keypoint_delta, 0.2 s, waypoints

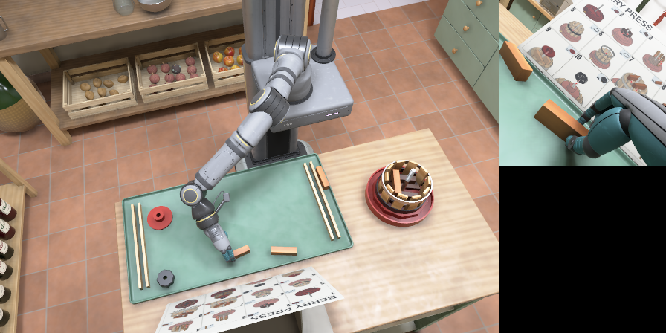R -113 1101 371, 24 95 -22, 35 -29 -89, 9, tips 13 24 104, 13 54 105, 6 37 62. Base. Camera 1128, -5 85 52, 100 5 0

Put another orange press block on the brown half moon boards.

R500500500502499496498501504t500502500i500496500m500500500 B500500500
